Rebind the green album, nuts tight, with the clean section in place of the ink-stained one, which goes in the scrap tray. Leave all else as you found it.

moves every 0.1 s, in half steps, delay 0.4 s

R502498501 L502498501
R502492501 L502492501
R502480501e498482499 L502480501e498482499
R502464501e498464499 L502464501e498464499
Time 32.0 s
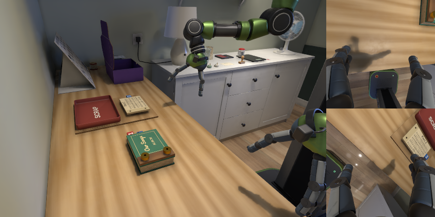C528 R526573444461588472409468526126t500425646i512574647m488574647e617509468 L562573321459591503469483593126t500575645i512426647m488426647e658509354

R502456501e498452499 L502454501e496452498
R502460501e498456499 L502460501e496456498
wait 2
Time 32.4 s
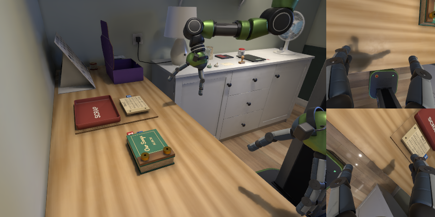C528 R526572445461588472409468526126t500425646i512574647m488574647e617508468 L562572321460591503469483593126t500575645i512426647m488426647e658509354

hold
hold
B501500500
B506498498
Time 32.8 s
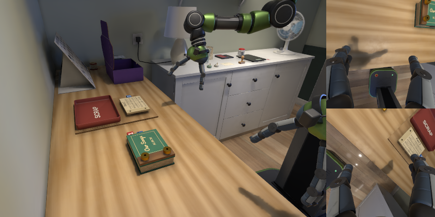C528 R526566445461588472409468526126t500425646i512574647m488574647e617502468 L562566321459591503469483593126t500575645i512426647m488426647e658502354

B514495494
R500500500 B525492490
B534489487
B542485484
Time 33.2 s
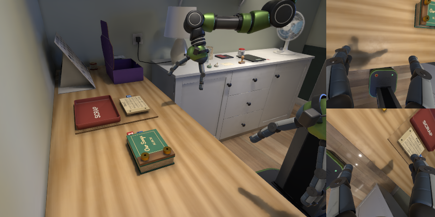C528 R525566445461588472409468526126t500425646i512574647m488574647e617501468 L562566321459591503469483593126t500575645i512426647m488426647e657501354

L493502501 B548483481
B553482479
B554481478
B554481478
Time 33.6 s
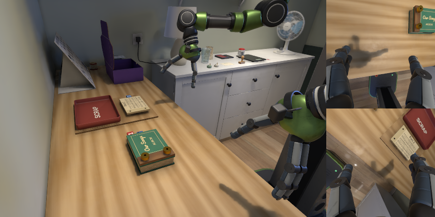C528 R515565449460588474410467529126t500425646i512574647m488574647e608501470 L547566325459591505472483594126t500575645i512426647m488426647e646501354

B552482479
B549484481
B544485483
B537487485
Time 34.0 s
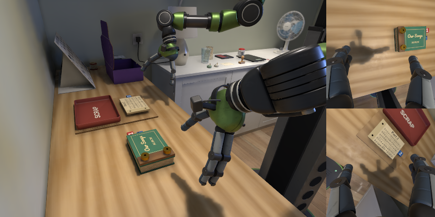C528 R492566459459588476412468534126t500425646i512574647m488574647e588501474 L517566333460591507478483596126t500575645i512426647m488426647e619501356

B528490488
B518494492
B509497497
hold
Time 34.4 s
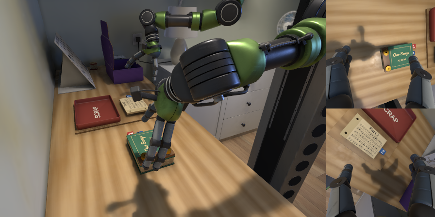C528 R473566469458588478414468539126t500425646i512574647m488574647e570501478 L491566342461591509483483597126t500575645i512426647m488426647e594502360

hold
hold
hold
hold
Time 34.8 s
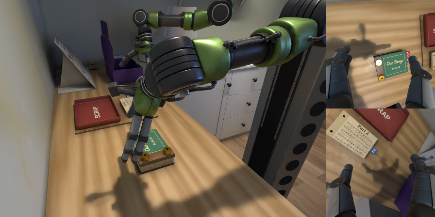C528 R467566473457588479414468541126t500425646i512574647m488574647e562502481 L482566346461592510485483597126t500575645i512426647m488426647e583502362

hold
hold
hold
hold
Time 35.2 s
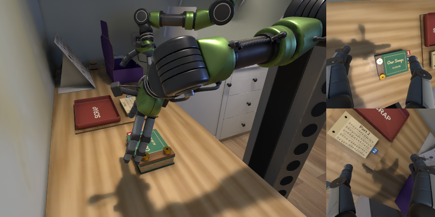C528 R468566472457588479415468541126t500425646i512574647m488574647e562501481 L483566345460591510485483597126t500575645i512426647m488426647e583501362

hold
hold
hold
R505502471497502501500t500502500i500498500m500498500 L502502501497514505500t500497500i500503500m500503500
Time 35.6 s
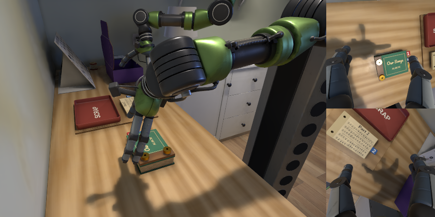C528 R467566473457588479414468541126t500425646i512574647m488574647e562501481 L482566345461591510485483597126t500575645i512426647m488426647e583502362

R508504440493504501500t500505500i500495500m500495500 L505504503494530513500t500489500i500511500m500511500
R514508403486508502500 L508508502489556515500t500488500i500512500m500512500
R516510384480510504500t500503501i500498501m500498501 L508510502484578515500t500489500i500511500m500511500
R518512372476512504500t500514503i500490502m500490502 L506510501477600511500t500489500i500511500m500511500
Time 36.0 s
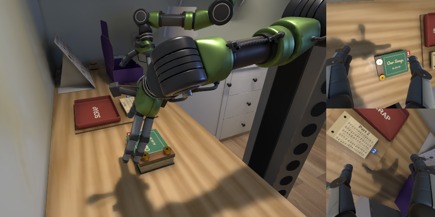C528 R467566472457588479415468541126t500425646i512574647m488574647e562501481 L483566345461591510485483597126t500575645i512426647m488426647e583501362

R517512369473514505500t500504501i500497501m500497501 L505510503472612509500t500489500i500511500m500511500
R517512369472516507500t500512502i500490502m500490502 L505510504465618508500t500489500i500511500m500511500
R519512370472516509500t500494498i500504499m500504499 L506512507461620508500t500489500i500511500m500511500
R520512368471516511500i500504498m500504498 L507512508456620510500t500489500i500511500m500511500
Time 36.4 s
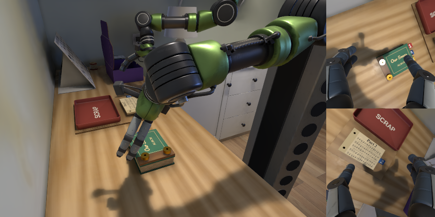C528 R469567457455586475417470547122t500430646i512569647m488569647e565502479 L483567346458589517518490598106t500562646i512439647m488439647e579501360

R520512368471516511500 L511514510451620510500t500489500i500511500m500511500
R521516371471516511500 L510516511454620503500t500489500i500511500m500511500
R518522376470516512500 L508516511456618495500t500499500i500501500m500501500
R516532386472516513500 L507516510459620488500t500490498i500508499m500508499
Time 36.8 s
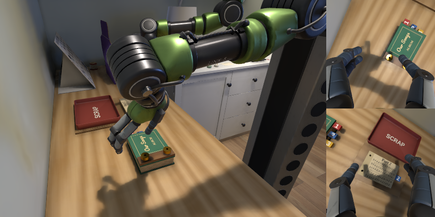C528 R471569435449580467422475558109t500437648i512563649m488563649e569503477 L484570346467591524574509566080t500549646i512452647m488452647e567497355

R513542400473516516500 L507518510463620485500t500497500i500503500m500503500
R512550417475516515500 L507516510467622485500t500495500i500505500m500505500
R511556434479514512500 L509516509472622485500t500491499i500507499m500507499
R509556447484510510500 L509516509479624488500t500479495i500516497m500516497
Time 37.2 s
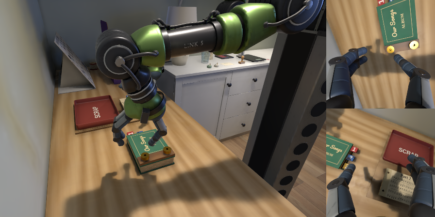C528 R474572414441571460430480568119t500432646i512567647m488567647e572503476 L486573348480596519598520502061t500540646i512461647m488461647e561495359

R508550460489508508500 L510516507485626491500t500501500i500501500m500501500
R506534474 L510514507491626491500t500506501
R504518486496502503500 L508514506495626491500
L508512506500626496500t500505501
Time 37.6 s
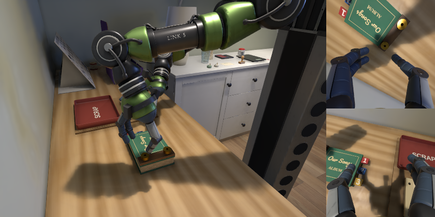C528 R476580400433560457437485576119t500432646i512568647m488568647e570503474 L487576349498600509577507436046t500531645i512468646m488468646e557493364

L508510506504626500500
L509508504506626505500
L510508502510624507500
L508508502510614507500
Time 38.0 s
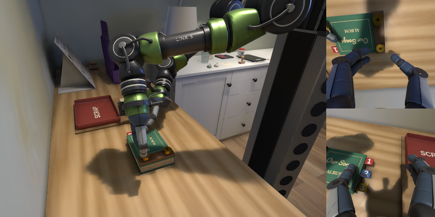C528 R476586396430557457440486579119t500432646i512568647m488568647e566502470 L488579350507600502516501401047t500533645i512468646m488468646e563496369

L504506500508600506500
L502504501506578505500
L502502501505556504500
L502502501504534502500
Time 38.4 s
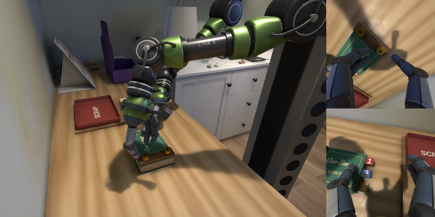C528 R476586396430557456440486578119t500432646i512568647m488568647e565502470 L489581350507600502448506415049t500534646i512468647m488468647e576500369

hold
hold
hold
hold
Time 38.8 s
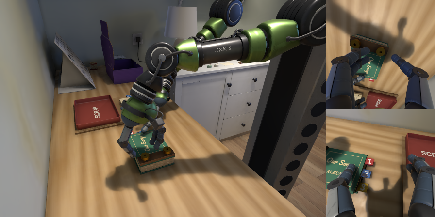C528 R476586396430557456440486578119t500432646i512568647m488568647e565502470 L489582351506600503417507445049t500534646i512468647m488468647e583502368

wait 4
R504496502 L504496502
hold
hold
L504498502
hold
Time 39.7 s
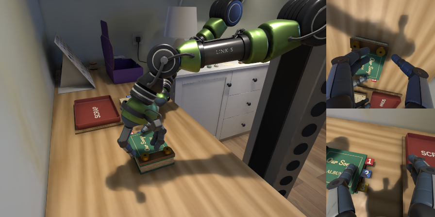C528 R476586396430557456440486578119t500432646i512568647m488568647e565502470 L489582351506600504414507449049t500534646i512468647m488468647e584502368

hold
hold
R502506501
R503520499500502500500
R503528499
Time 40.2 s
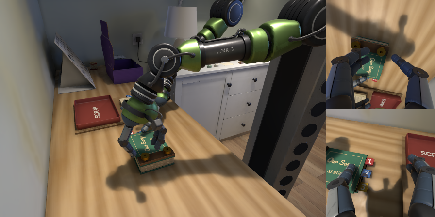C528 R477586396430557456440486578119t500432646i512568647m488568647e566502470 L490581351506600504415507449049t500534646i512468647m488468647e584502368

R502526501
R501522503
R502522505
hold
hold
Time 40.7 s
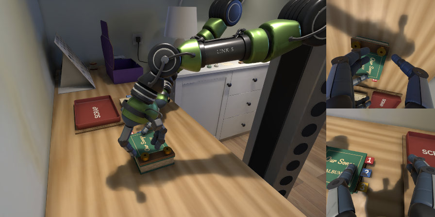C528 R477588395430557457440486579119t500432646i512568647m488568647e564501469 L490581351506600504415507449049t500534646i512468647m488468647e584502368

R505516503
hold
hold
hold
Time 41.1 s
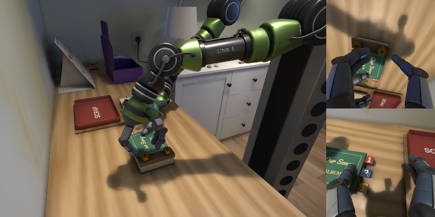C528 R476589396431556455440490579120t500431646i512568647m488568647e561501468 L490581351506600504414507449049t500534646i512468647m488468647e584502368

R505516503 L499522497t500492500i500508500m500508500
Rt500501500 L497542496t500488500i500512500m500512500
L497542496t500488500i500512500m500512500
L499526497t500488500i500512500m500512500
Lt500494500i500505500m500505500
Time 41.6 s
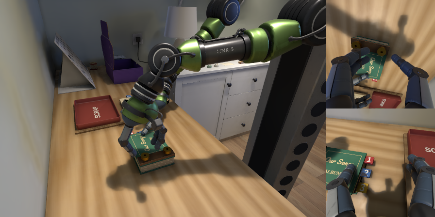C528 R476589396431556454440491579120t500431645i512568647m488568647e561501468 L490581351506600504415507449049t500534646i512468647m488468647e584502368

R505516503 Lt500492497i500506498m500506498
L501500498499498502500t500483492i500513495m500513495
L501500498500496500500t500474486i500521491m500520491
L501500498500494500500t500472485i500521491m500520491
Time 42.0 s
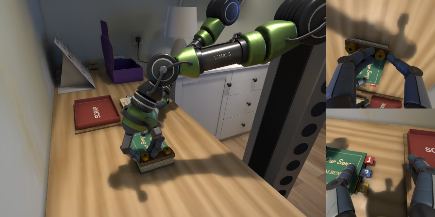C528 R476589395431556454440491579120t500431645i512568647m488568647e561501468 L489587350506600504415507449025t500521646i512479647m488479647e581502368

L503498499500494500500t500473486m500519492
Rt500501501 L500498500500488500500t500476488
L503498499500482500500
L503498499500470500500
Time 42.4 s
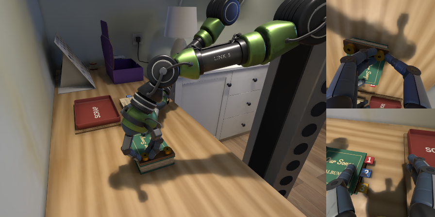C528 R476589395431556454440491579120t500431645i512568647m488568647e561501468 L489588350506600503415507448015t500517644i512484646m488485645e581502368

L503498499500460500500
L503498499500446500500
L503498499500434500500
L503498499500420500500
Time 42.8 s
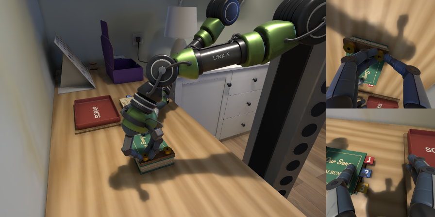C528 R476589395431556454440491579120t500431645i512568647m488568647e561501468 L489588350506600504418507443011t500514643i512485645m488487645e581502368

L504498500500406500500
L504498500500390500500
L504498500500376500500
L504498502498368499500
